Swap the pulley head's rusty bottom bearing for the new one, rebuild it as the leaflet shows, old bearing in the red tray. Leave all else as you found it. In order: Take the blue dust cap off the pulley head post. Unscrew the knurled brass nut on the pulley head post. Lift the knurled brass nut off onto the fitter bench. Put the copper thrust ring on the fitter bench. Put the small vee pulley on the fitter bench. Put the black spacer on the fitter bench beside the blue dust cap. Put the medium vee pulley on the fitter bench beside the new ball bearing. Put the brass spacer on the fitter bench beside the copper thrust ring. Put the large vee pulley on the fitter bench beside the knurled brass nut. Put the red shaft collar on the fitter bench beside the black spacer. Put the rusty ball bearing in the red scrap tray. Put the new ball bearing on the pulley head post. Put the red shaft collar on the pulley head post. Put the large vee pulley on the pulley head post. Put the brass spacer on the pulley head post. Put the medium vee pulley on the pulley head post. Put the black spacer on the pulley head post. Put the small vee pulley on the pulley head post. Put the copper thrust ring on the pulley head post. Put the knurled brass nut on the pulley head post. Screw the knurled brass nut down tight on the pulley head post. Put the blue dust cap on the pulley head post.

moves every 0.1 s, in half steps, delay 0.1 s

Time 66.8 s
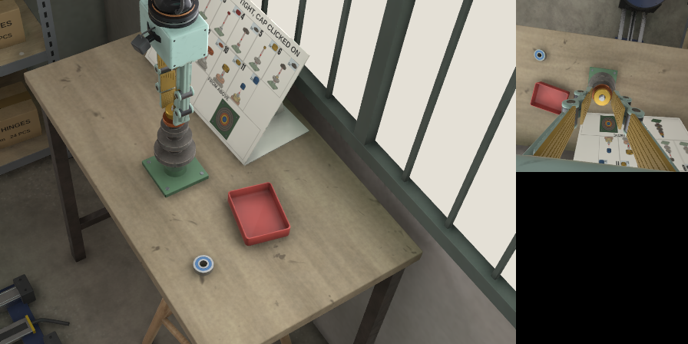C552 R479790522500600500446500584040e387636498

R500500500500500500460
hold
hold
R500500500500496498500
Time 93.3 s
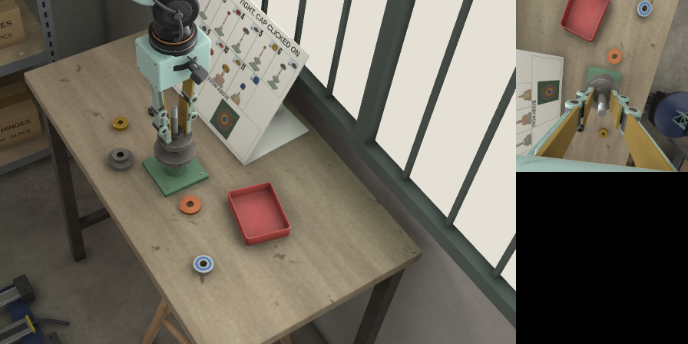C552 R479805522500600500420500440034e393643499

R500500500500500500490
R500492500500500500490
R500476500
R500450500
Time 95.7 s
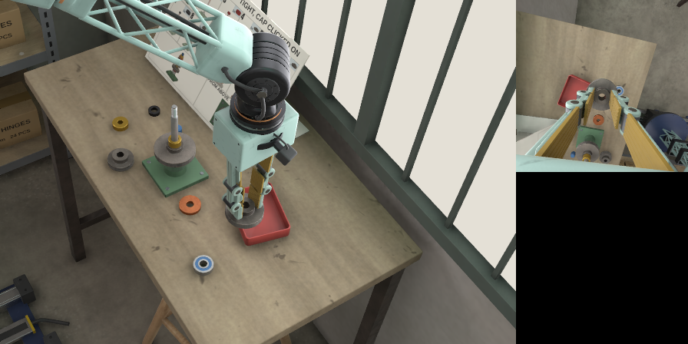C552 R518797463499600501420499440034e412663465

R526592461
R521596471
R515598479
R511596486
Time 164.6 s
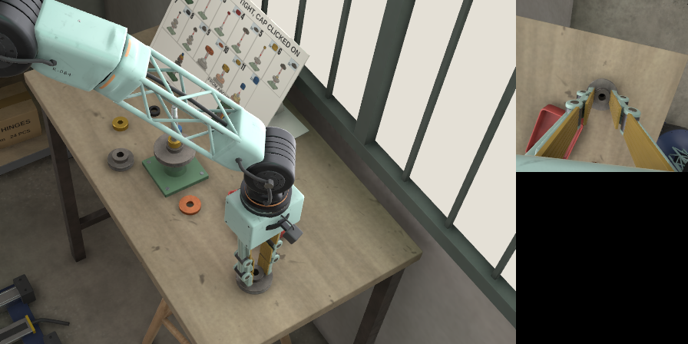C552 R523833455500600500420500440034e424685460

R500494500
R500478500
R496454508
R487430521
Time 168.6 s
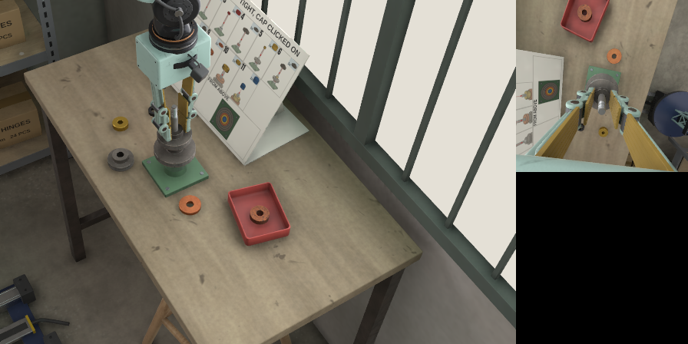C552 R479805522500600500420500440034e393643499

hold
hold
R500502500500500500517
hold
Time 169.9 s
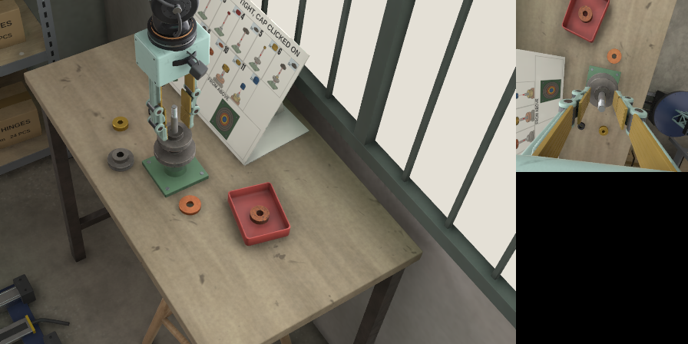C552 R478801523500600501420501440051e389640500

R469508563
R469536575
R471548577
R475554573500500502497
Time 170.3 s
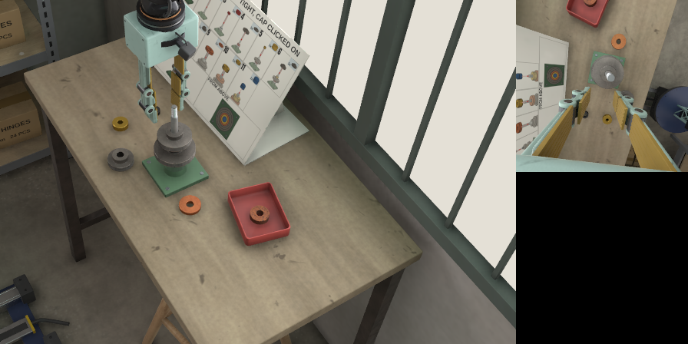C552 R471804538500600500420500440051e388642509

R479560571
R483566569
R483566567
R485564565
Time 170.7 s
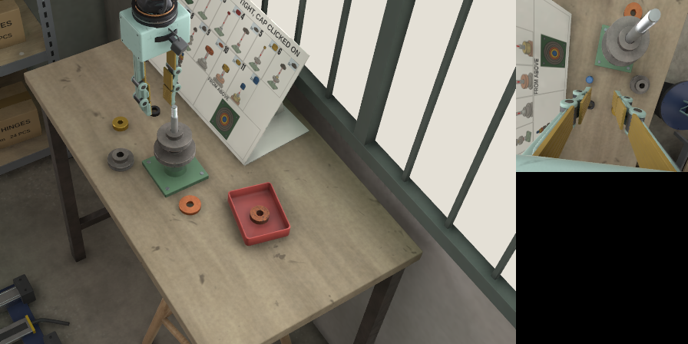C552 R467818553499600499420499440048e391651521

R489566560
R492556548
R495542528
R495522512
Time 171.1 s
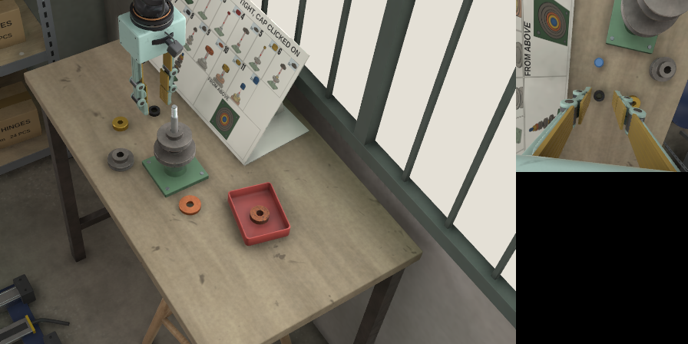C552 R464831565499600499420499440048e394660530

R498508504
R500500500
hold
hold
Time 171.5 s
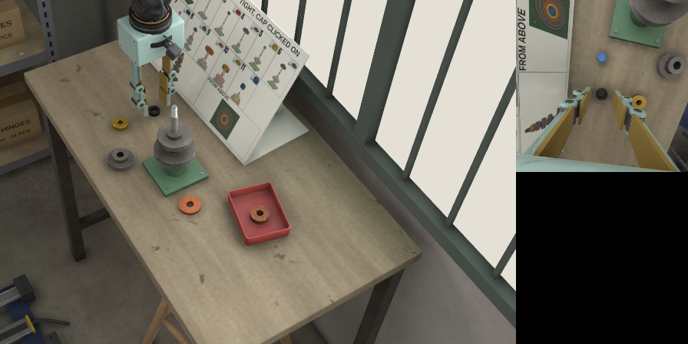C552 R464833566500600500420499440048e395660530

R500508500
R500516500
R500520500
R500516500
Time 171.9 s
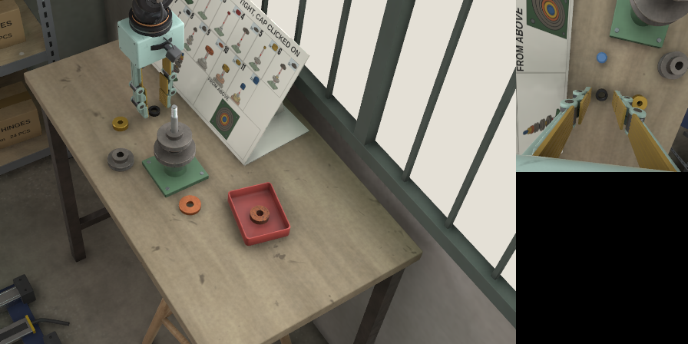C552 R464835566500600500420500440048e396662530

R500510500
hold
hold
R500500500500500500460
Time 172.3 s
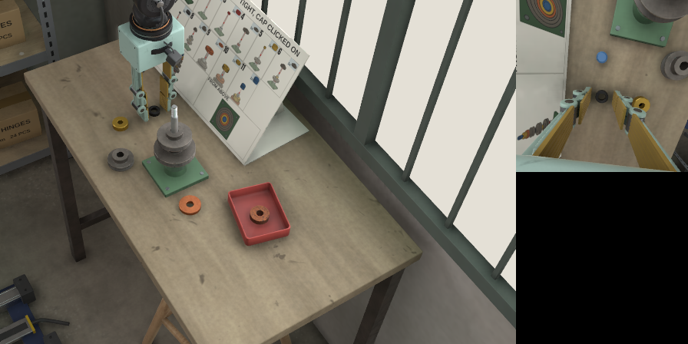C552 R464837566500600500420500440048e396663531

R500500500500500500460
R500500500500500500460
R500500500500500500460
hold
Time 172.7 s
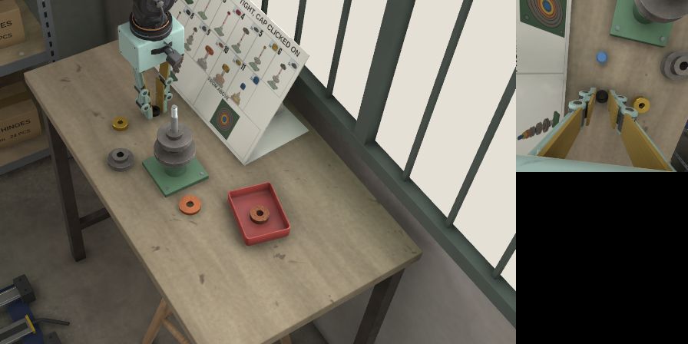C552 R464837566500600500420500440026e396663531

hold
R500492500
R500478500
R502456492
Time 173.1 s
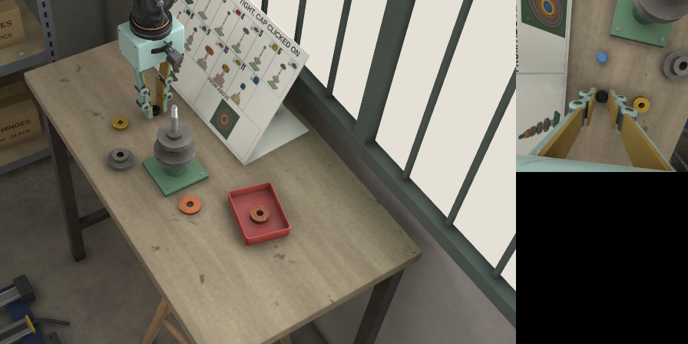C552 R464835566500600500420500440026e395661530

R507432480
R511416466
R514414457
R516418451
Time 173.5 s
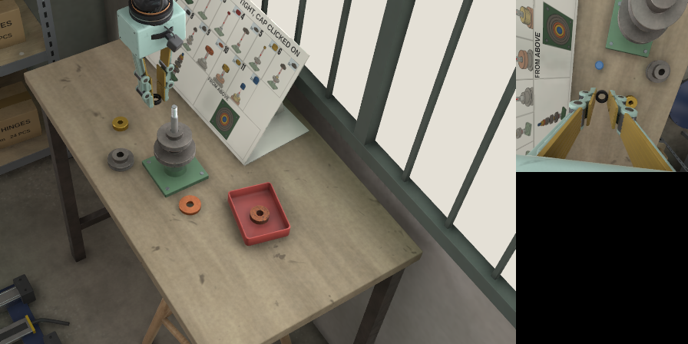C552 R466818559500600501420501440026e390650523

R518420447
R520424445
R520426443
R521426441
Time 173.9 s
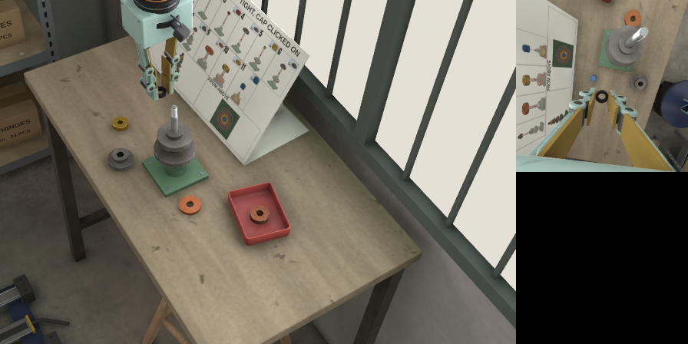C552 R470801547500600501420501440026e386641512

R521428437
R523430435
R525434433
R523446433498500500500
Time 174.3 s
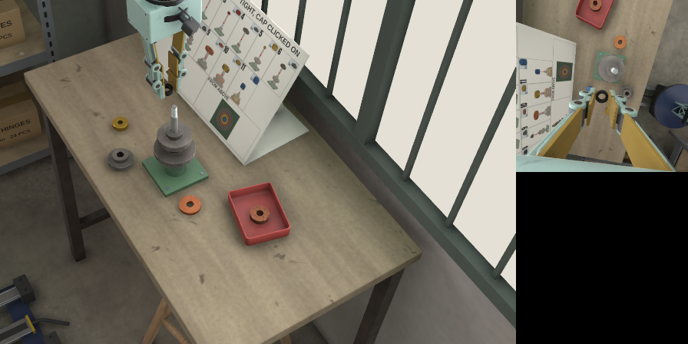C552 R475787535500600501420500440026e383635505

R521464439
R516486455
R509508474
R502518490
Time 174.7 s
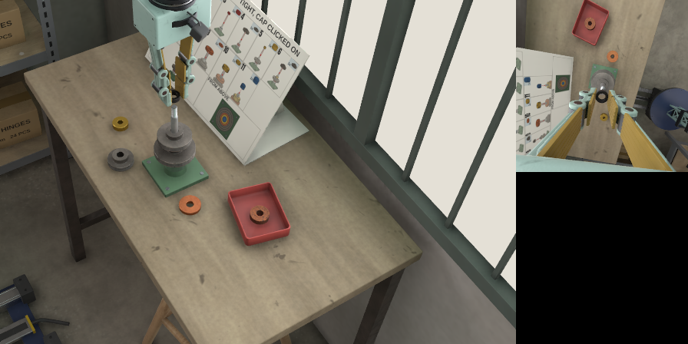C552 R479781522500600501420500440026e383633496

R500510498
hold
hold
hold
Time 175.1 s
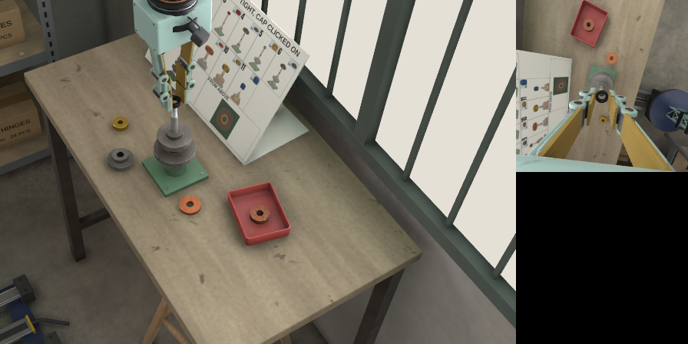C552 R479782522500600500420500440026e383633497

R500508500
R500516500
R500524500
R500528500
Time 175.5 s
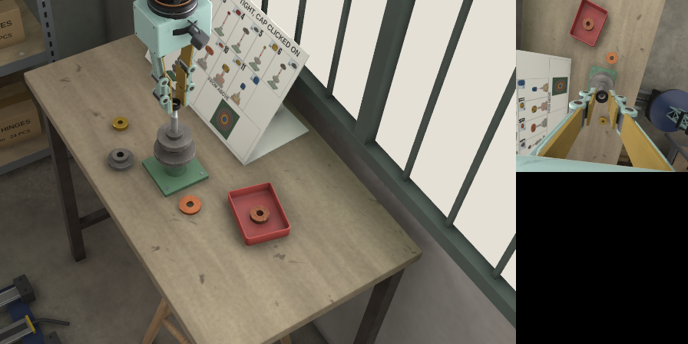C552 R479785522500600500420500440026e385634497

R502542500
R500556500
R500562500
R498558500
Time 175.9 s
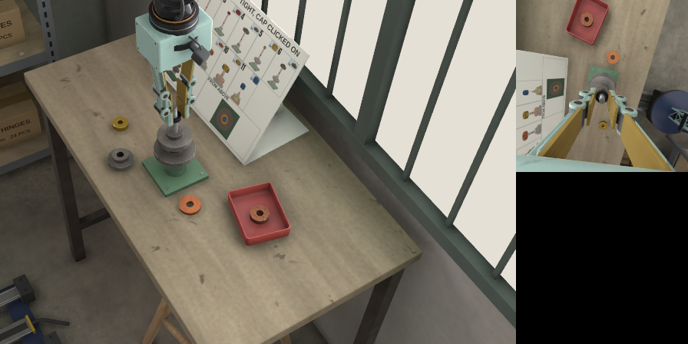C552 R479797522499600500420499440026e390640498

R500542500
R500520500
R500504500
hold
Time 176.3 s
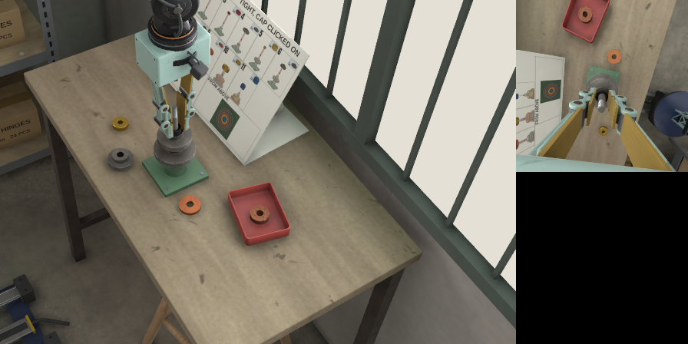C552 R479803522500600500420500440026e392642499

hold
hold
R500500500500500500517
hold
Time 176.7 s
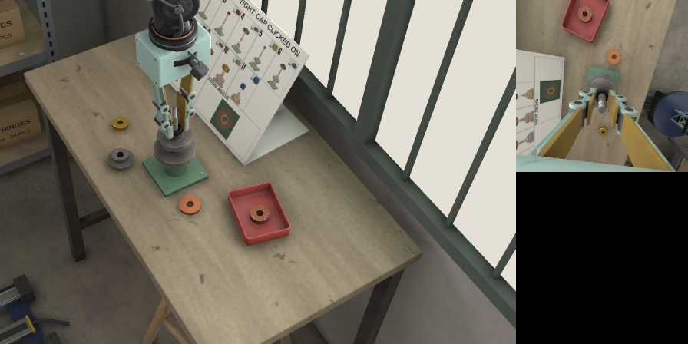C552 R479803522500600500420500440027e392642499

hold
hold
R500498500500500500513
R500486500
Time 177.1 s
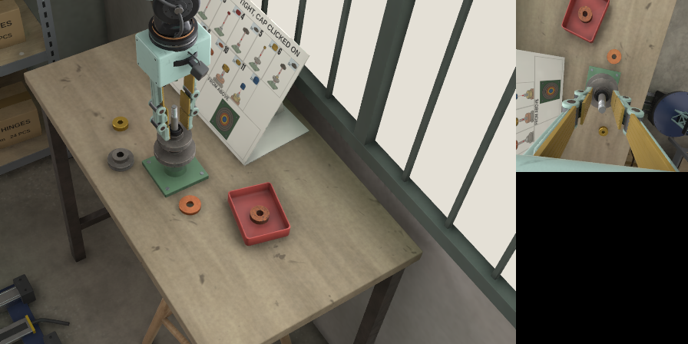C552 R479803522500600500420500440052e392642499

R496474504
R481468519
R466472537
R448496548
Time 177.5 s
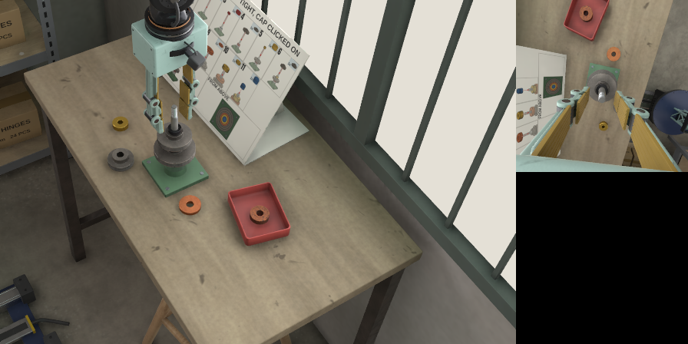C552 R476797525500600500420500440056e389639499

R434526547
R431552531
R433564511
R442576494
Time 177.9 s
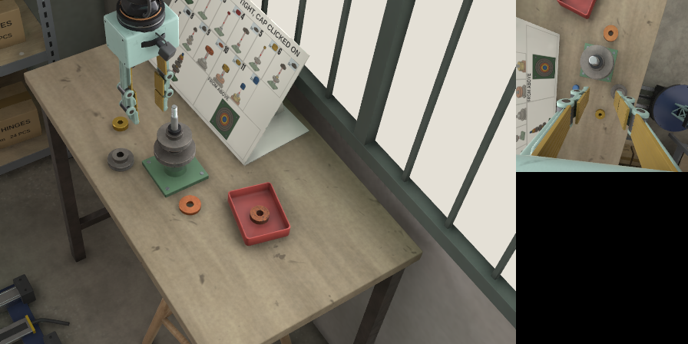C552 R460806533501600499420500440056e383636506

R449580484
R455578478
R461574476
R473558481
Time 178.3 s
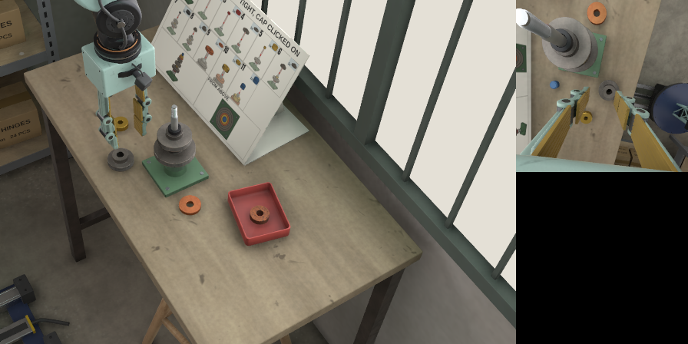C552 R451822529500600500420500440056e387639507

R486536489
R494516496
hold
hold
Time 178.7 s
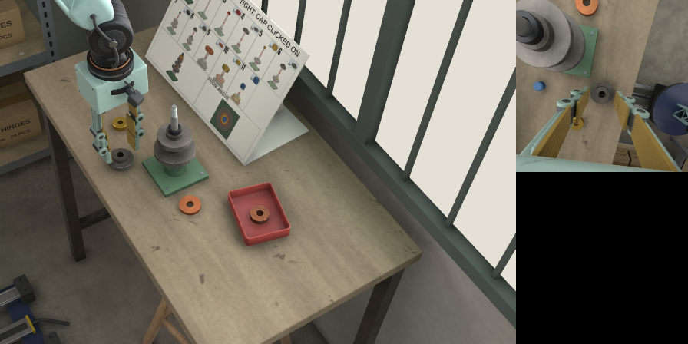C552 R448829527500600500420500440056e390643507

hold
R502508500
R502518500
R500522500
R500516500
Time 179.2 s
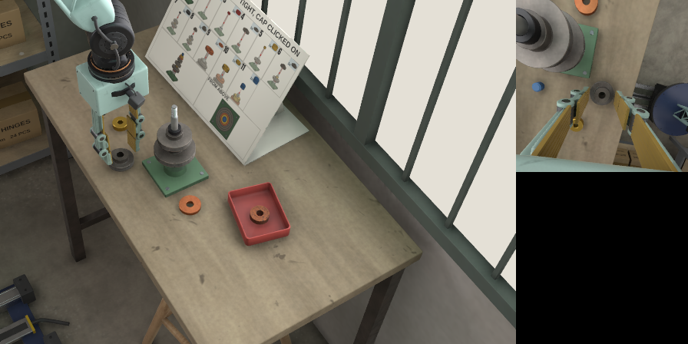C552 R449832527500600500420500440056e392646508

R500508500
R500504500
hold
R500500500500500500460
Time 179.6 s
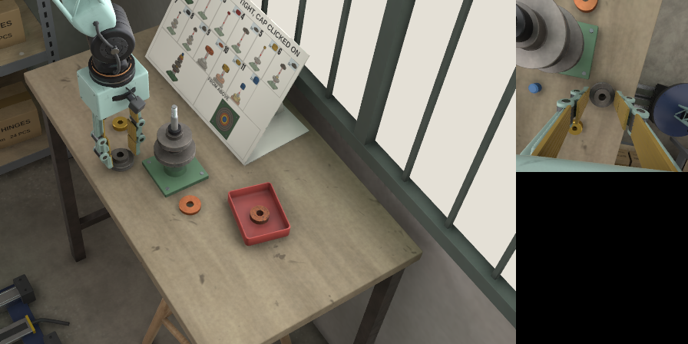C552 R449833527500600500420500440056e393646508

R500500500500500500460
R500500500500500500460
R500500500500500500460
R500500500500500500465
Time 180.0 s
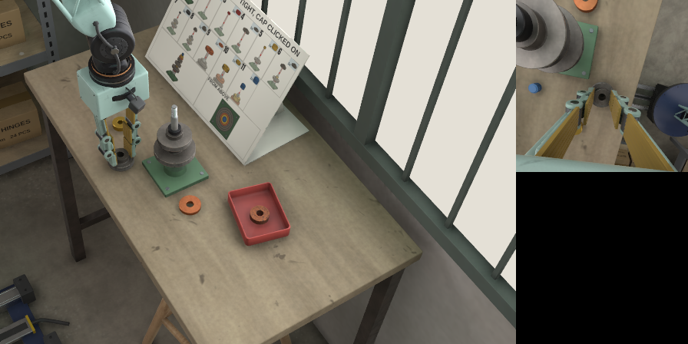C552 R449833527500600500420500440034e393646508

hold
R500490500
R500474500
R500448500
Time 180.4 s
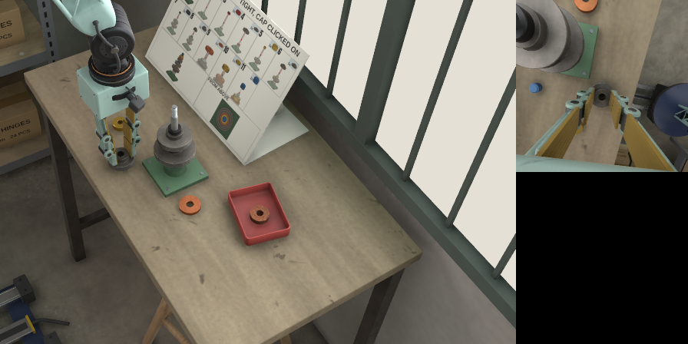C552 R449831527500600500420500440034e391645508

R502422500
R506404498
R512398499
R516400497
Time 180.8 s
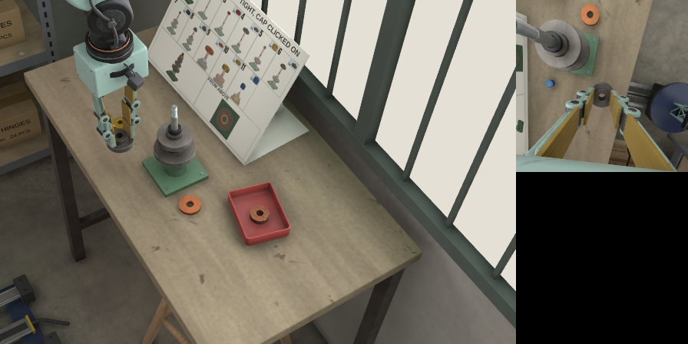C552 R450811527501600500420500440034e381633504

R522400497
R530402495
R538404494
R550414492
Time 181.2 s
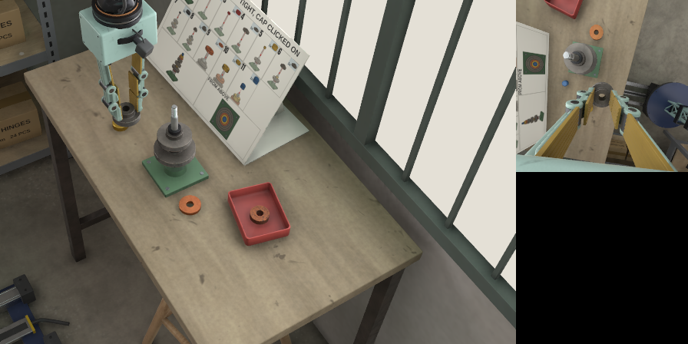C552 R456790526500600500420500440034e373625499

R565422489
R577442487
R587464486
R577492487
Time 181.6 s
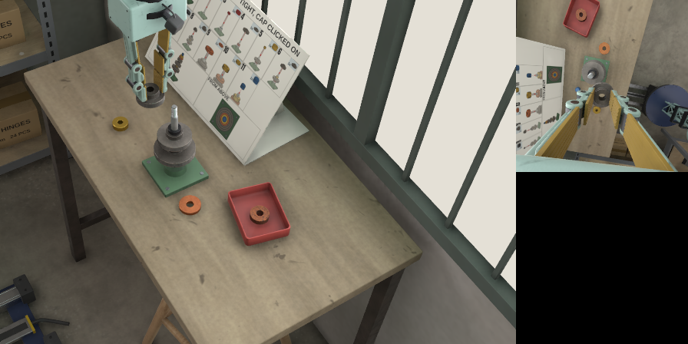C552 R472776523499600500420499440034e377628496

R550514492
R524520495
R508510498
hold
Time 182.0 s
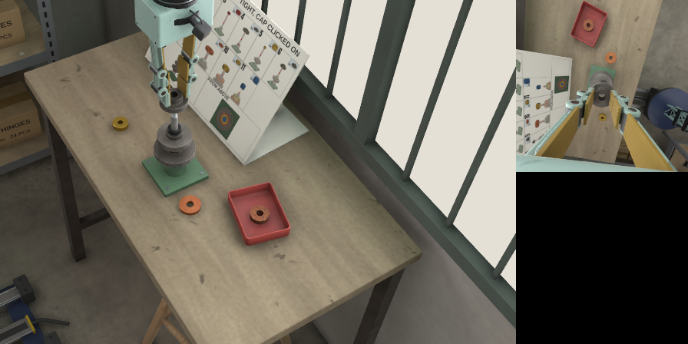C552 R479778522500600500420500440034e382632496

hold
hold
hold
R500506500
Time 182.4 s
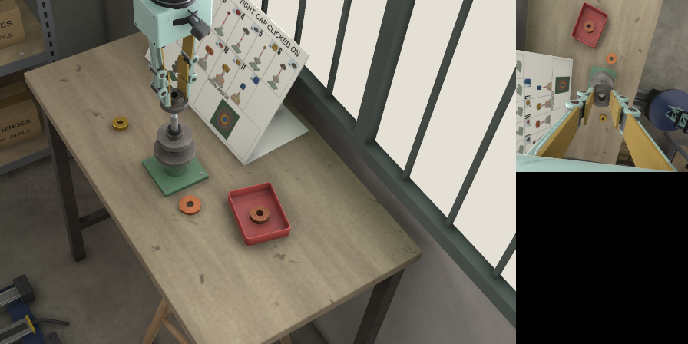C552 R479778522500600500420500440034e382632496

R498514500
R500520500
R500524500
R500536500
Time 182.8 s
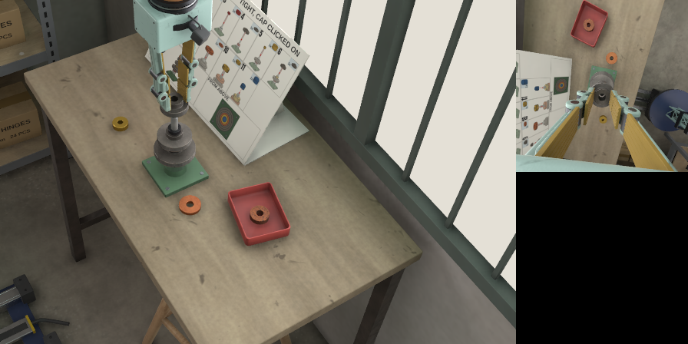C552 R479783522500600500420500440034e384634497

R500548500
R500552500
R500548500
R500532500
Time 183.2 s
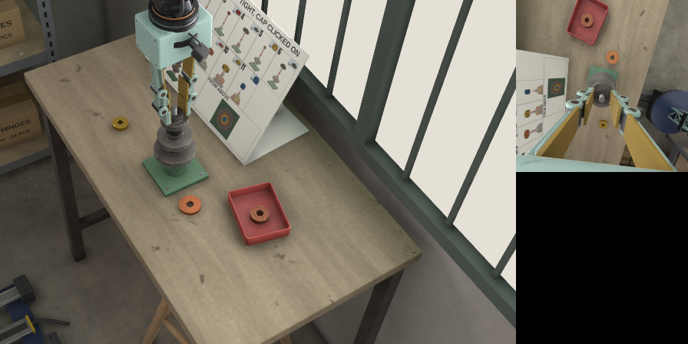C552 R479794522500600500420500440034e388638498

R498516500
R498504500
R500500500
hold
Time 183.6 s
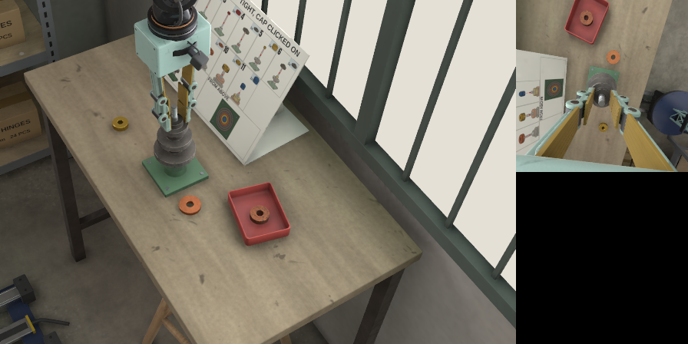C552 R479796522500600500420500440034e389639498

hold
R500500500500500500516
hold
hold
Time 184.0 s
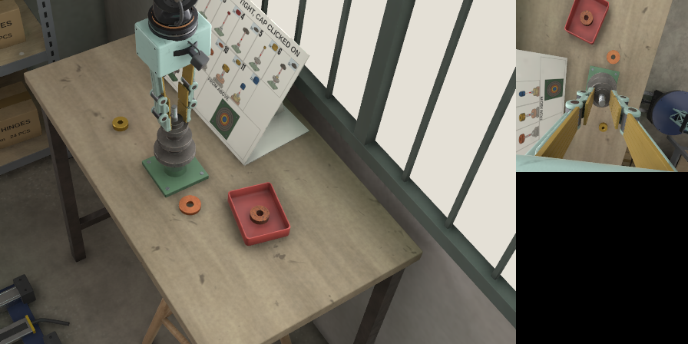C552 R479796522500600500420500440045e389639498

hold
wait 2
R500494500500500500518
R500482500
R509476486
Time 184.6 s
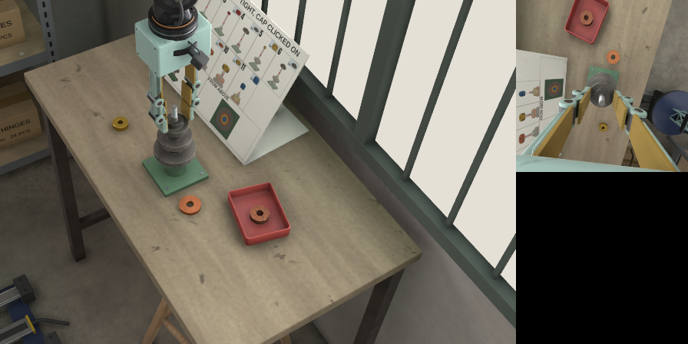C552 R479795522500600500420500440052e388638498

R524482465
R536504444
R543528430
R539554430
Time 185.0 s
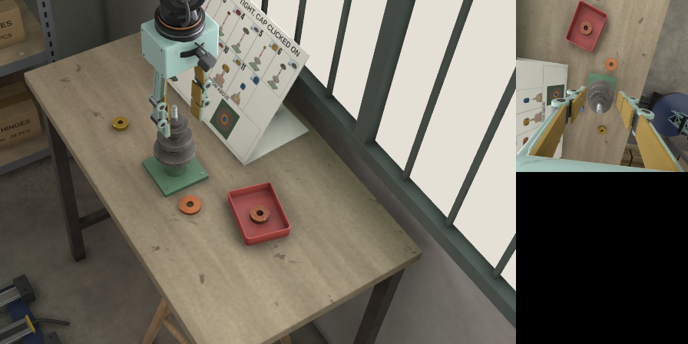C552 R485794513500600500420500440068e393641492

R527576439
R512590456
R501596468
R495598480
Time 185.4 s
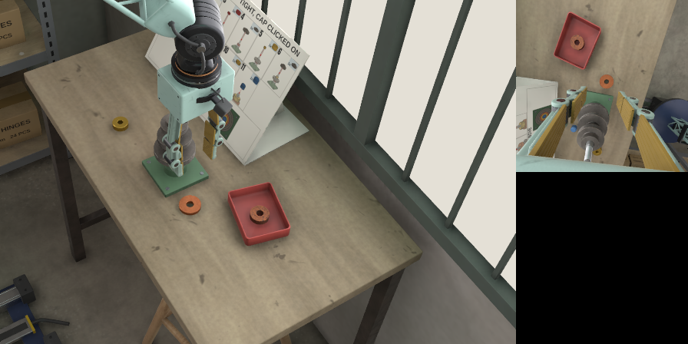C552 R490811501499600501420499440068e403652487

R493598488
R492584492
R496556496
R498530500
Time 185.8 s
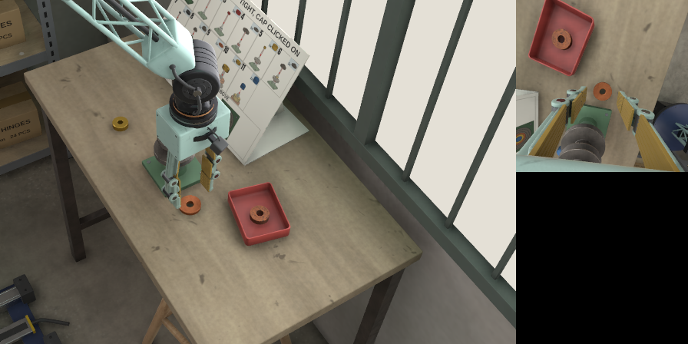C552 R489831498499600500420499440068e409661487

hold
R498502500
hold
hold
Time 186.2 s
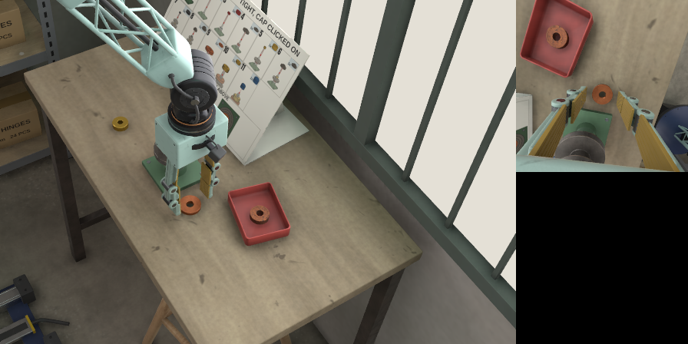C552 R489833498500600500420500440068e410662487

R500508500
R500516500
R500520500
R500516500
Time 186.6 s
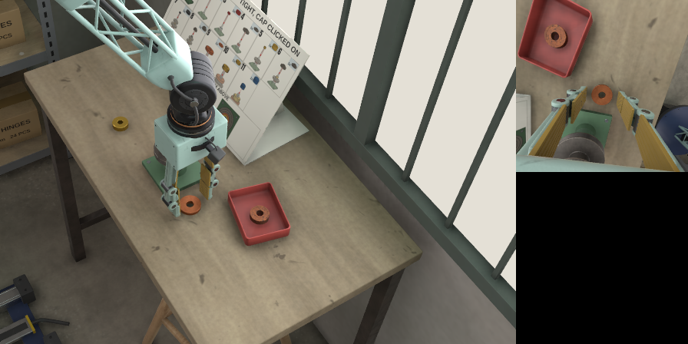C552 R489835498500600500420500440068e411663487

hold
R500502500
R500498500500500500460
R500500500500500500460
